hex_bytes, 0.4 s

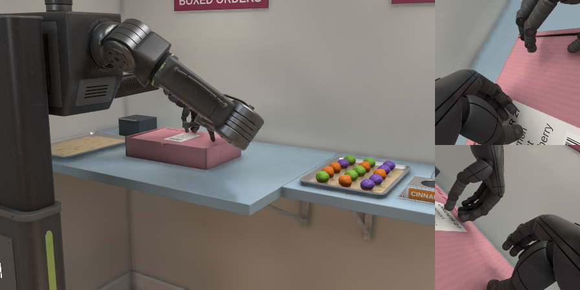R -12 318 1596, 8 81 58, 10 -59 80, 41, tips 13 14 104, 18 67 105, 3 68 105, -11 68 102, -24 70 92. L -93 319 1668, -8 100 -5, -90 -9 -43, 14, tips 13 -26 104, 18 -53 105, 3 -53 105, -10 -53 102, -23 -55 92. Base. Camera 1262, 0 22 98, 100 0 0

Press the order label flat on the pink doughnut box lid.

8008008008008008006598027E77F88008008008008008008008008008008008008CD90887A800800800D29800800800800800800800800800800800800800800800800800800
